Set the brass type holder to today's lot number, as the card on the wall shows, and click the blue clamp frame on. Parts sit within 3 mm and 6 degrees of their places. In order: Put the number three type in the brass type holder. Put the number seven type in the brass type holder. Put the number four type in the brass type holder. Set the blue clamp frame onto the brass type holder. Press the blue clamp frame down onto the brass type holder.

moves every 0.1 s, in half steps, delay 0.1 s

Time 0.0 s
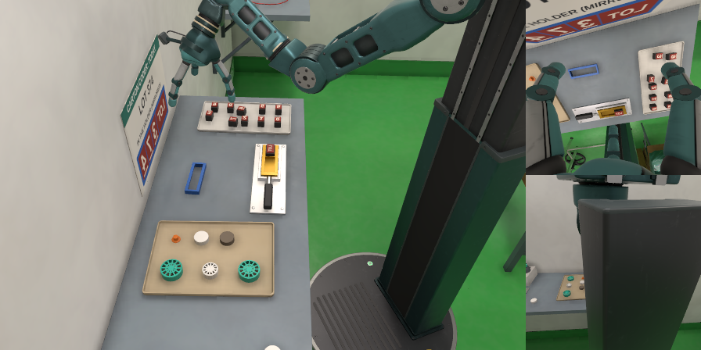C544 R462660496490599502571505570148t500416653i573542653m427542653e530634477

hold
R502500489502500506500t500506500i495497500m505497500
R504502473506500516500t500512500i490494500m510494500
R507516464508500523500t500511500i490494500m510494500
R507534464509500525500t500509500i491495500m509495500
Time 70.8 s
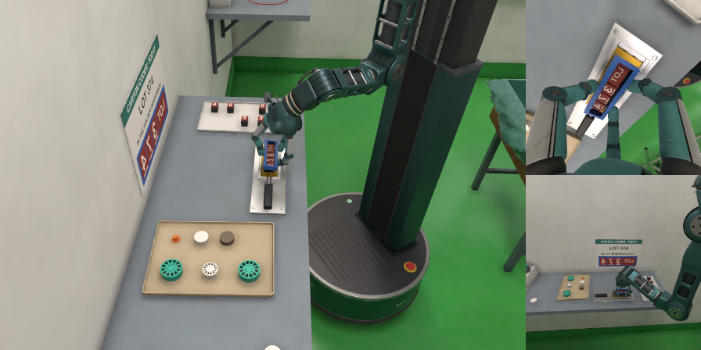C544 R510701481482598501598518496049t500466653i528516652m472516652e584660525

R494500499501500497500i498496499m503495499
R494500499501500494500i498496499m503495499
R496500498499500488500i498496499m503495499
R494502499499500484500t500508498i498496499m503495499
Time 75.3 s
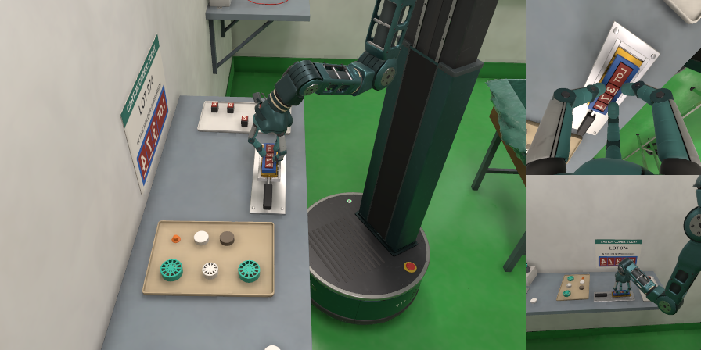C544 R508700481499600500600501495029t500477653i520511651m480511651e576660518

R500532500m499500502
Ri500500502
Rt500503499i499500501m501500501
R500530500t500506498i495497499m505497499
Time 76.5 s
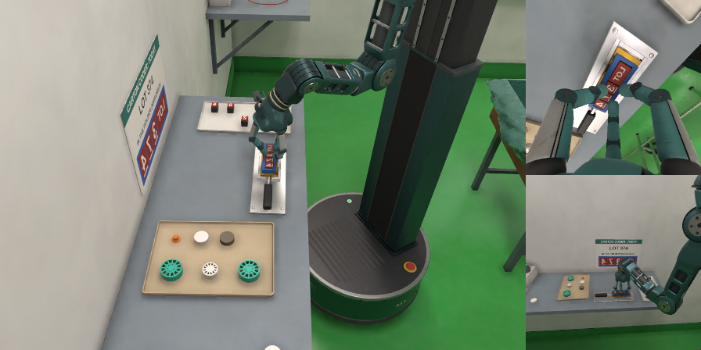C544 R508699481500600500600500495024t500480652i518510651m483510651e576660518

hold
hold
hold
R500500500
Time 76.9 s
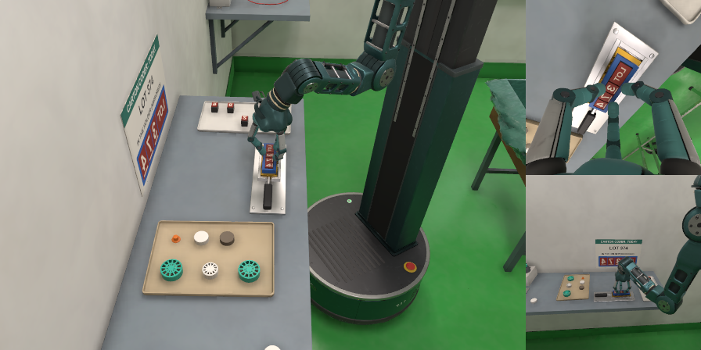C544 R508699481500600500600500495029t500477652i520511652m480511653e576660518

hold
hold
Rt500494500i505503500m495503500
R502500499t500488500i510506500m490506500
Rt500484500i514508500m486508500
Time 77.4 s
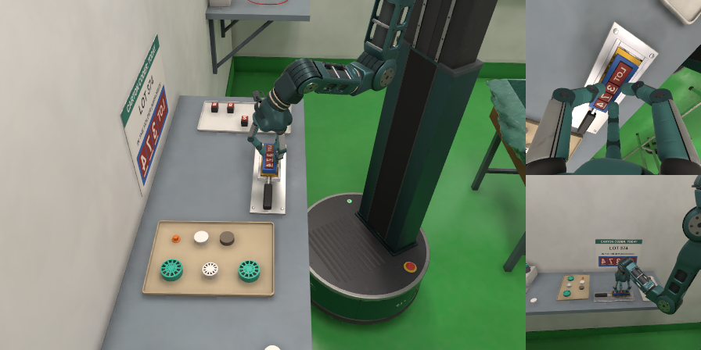C544 R508699481500600500600500495031t500476652i520512652m480512653e576660518

R504500499t500488500
Ri507504500m493504500
R503502501
R503502501
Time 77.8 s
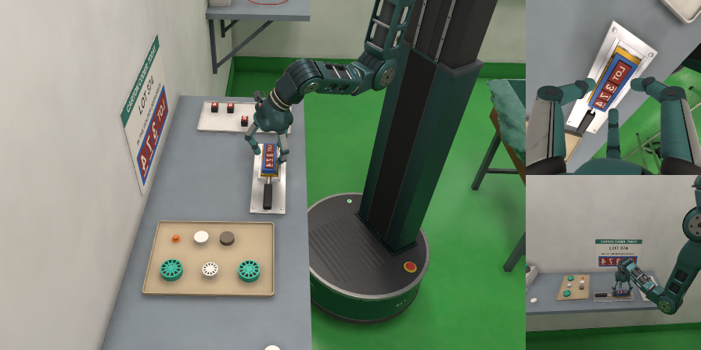C544 R508699481500600500600500495061t500460652i534519652m466519653e576660518

R503502501
R502508499
R500516500
R500522500
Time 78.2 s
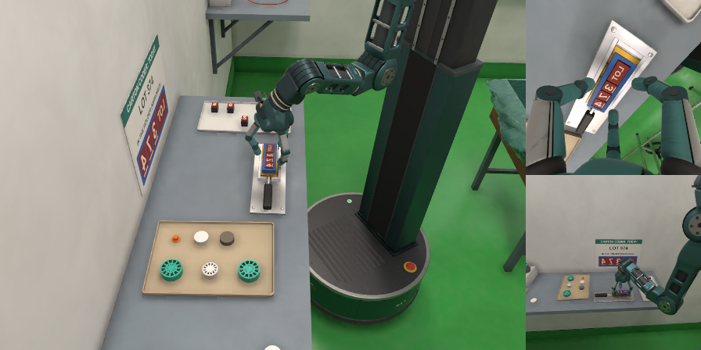C544 R509699481500600500600500495064t500460652i535520652m465520653e577660519

R500520500
R500514500
hold
R500500500
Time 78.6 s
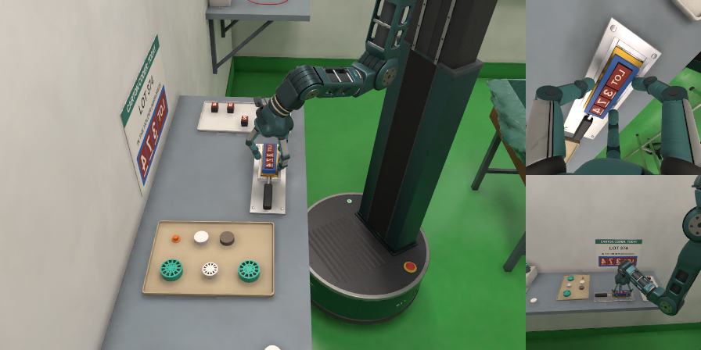C544 R509703481500600500600500495064t500460652i535520652m465520653e578660519

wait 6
Rt500505500i496498500m505497500
hold
Ri496498500
Rt500504500i496498500m504498500
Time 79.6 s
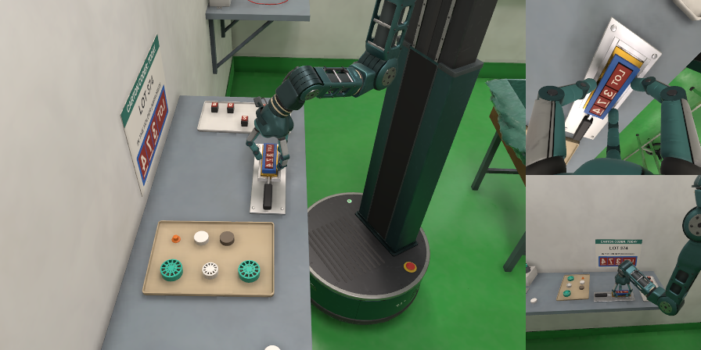C544 R509703481500600500600500495057t500464652i532519652m468518653e578660519

Rt500502499i497498499m503498499
Rt500505498i494497498m507496497
hold
Rt500506499i495497499m506496498
R501498502m505497499
hold
Ri497498499
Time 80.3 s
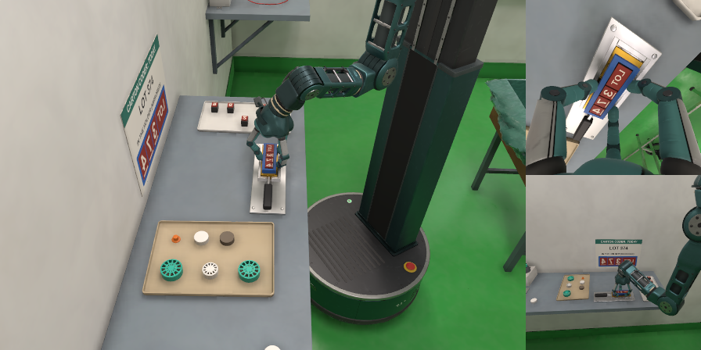C544 R509703481500600500600500495048t500465652i527516652m473516652e578660519

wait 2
R500496500
R500492500
hold
R500494500t500507498i498498499m503497499
Ri498497499m502497499
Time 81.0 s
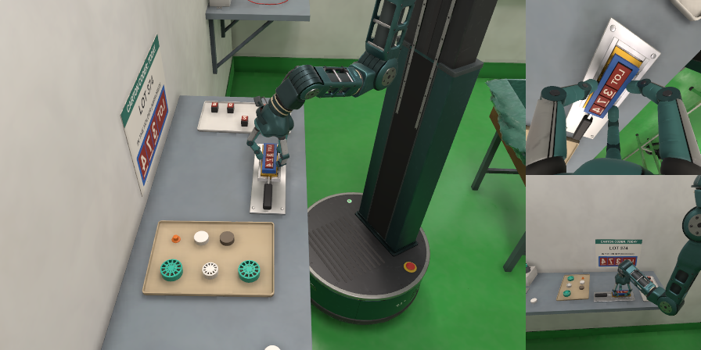C544 R509703481500600500600500495048t500465652i527516651m474515652e578660519

Ri498497499m502497499
Rt500505498i499498499m502498499
R500498500t500502500i500499500m501499500
R500500500t500499500i501500500m499500500
Rt500499500i501501500m499501500
R500498500t500498500i502501500m498501500
R500482500t500498500i502501500m498501500
R500464500t500495500i506503500m493504500
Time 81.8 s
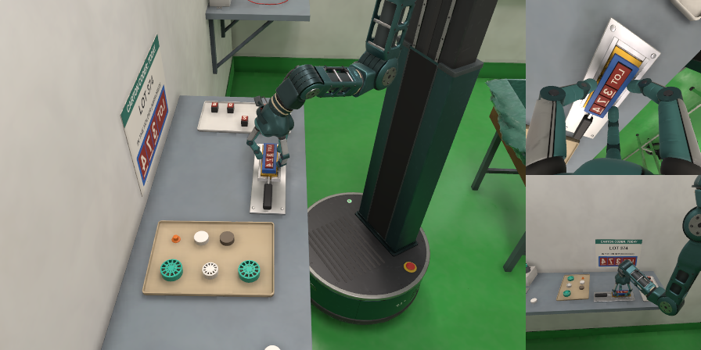C544 R509703481500600500600500495052t500463653i528516652m472516652e578660519

R501444502496500505500i507504500m492504500
R503432501493500512500i506503501
R507428503491500518500
R509434506487500523500
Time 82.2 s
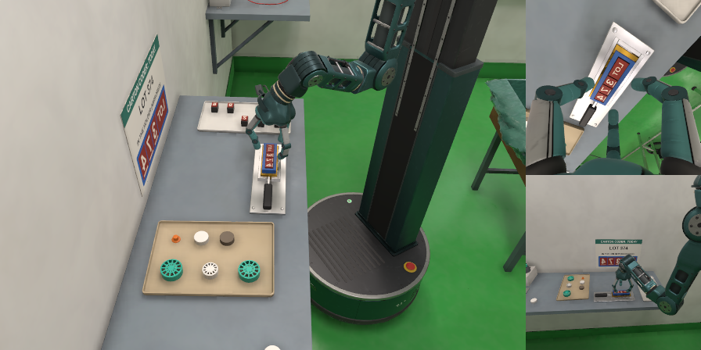C544 R509692481496600498600504495065t500458653i535520652m465520652e578660519

R513456508485500524500i501501500
R513478508487500521500
R511492505492500513500
hold
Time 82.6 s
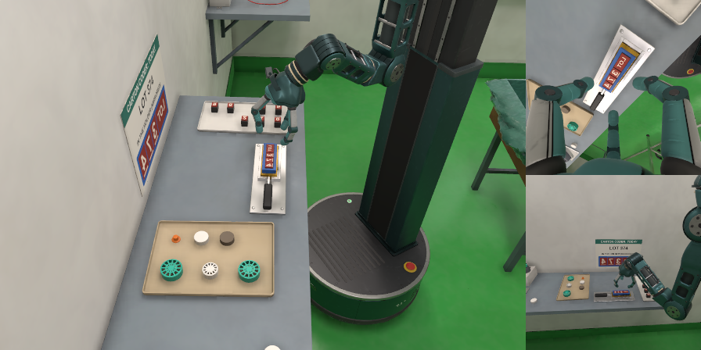C544 R511682482480597488598519494067t500458653i536521653m464521652e585660525

hold
R497502499
hold
hold
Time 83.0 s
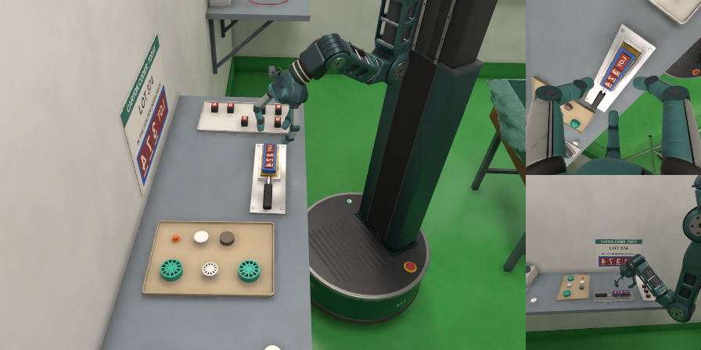C544 R511682482478597487597522493067t500458653i537521652m464521652e587660526

hold
hold
hold
hold
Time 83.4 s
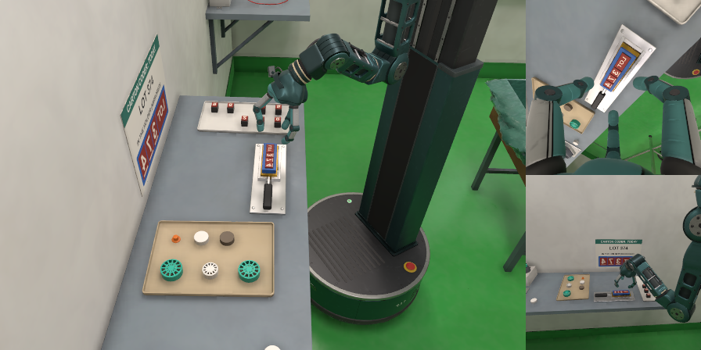C544 R511682483478597487597521493067t500458653i537521652m464521652e587660526

hold
hold
hold
hold
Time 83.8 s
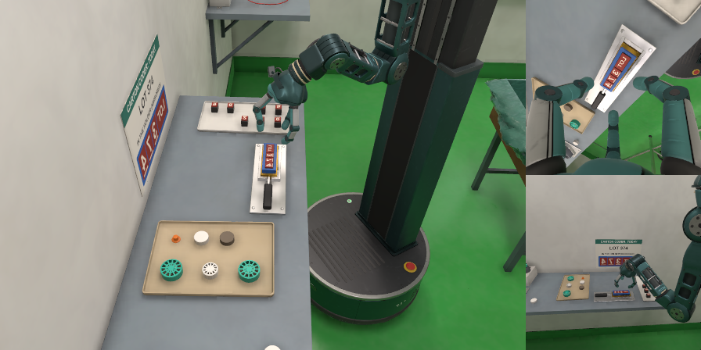C544 R511682482478597487597521493067t500458653i537521652m464521652e587660526

done
